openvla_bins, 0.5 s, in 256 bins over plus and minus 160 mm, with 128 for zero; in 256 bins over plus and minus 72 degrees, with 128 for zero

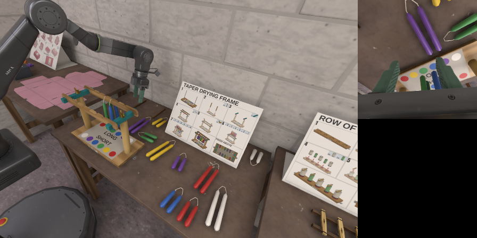R -222 -116 905, -24 85 46, 56 51 -65, 59. Base. Camera 649, 8 -79 -61

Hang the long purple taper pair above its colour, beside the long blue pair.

154 180 194 119 87 117 136 128 128 128
